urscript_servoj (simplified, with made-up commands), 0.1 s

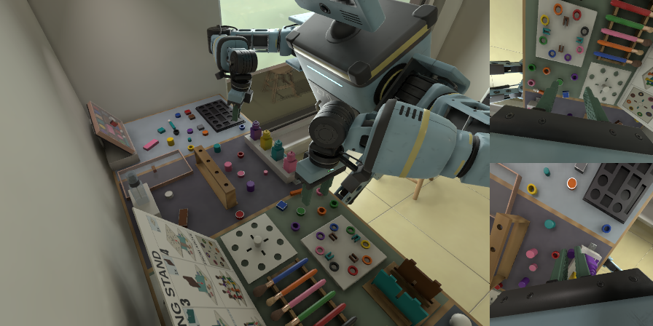R joints 121 39 -84 128 85 -101 131, 416 -159 137, 13 -12 -98, -68 -73 -1, 14. L joints 151 66 -112 126 -77 88 -27, 410 303 172, 0 0 -100, 100 10 0, 48. Torso joints 346. Base. Camera 728 602 666, -30 -67 -68, -90 43 -3
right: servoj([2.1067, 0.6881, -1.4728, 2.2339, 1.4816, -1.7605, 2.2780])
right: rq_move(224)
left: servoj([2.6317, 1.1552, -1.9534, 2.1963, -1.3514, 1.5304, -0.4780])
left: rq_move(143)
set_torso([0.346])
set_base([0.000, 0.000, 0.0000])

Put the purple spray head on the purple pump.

right: servoj([2.1895, 0.6199, -1.5193, 2.3405, 1.5910, -1.7430, 2.6077])
right: rq_move(236)
left: servoj([2.6313, 1.1548, -1.9539, 2.1961, -1.3523, 1.5294, -0.4779])
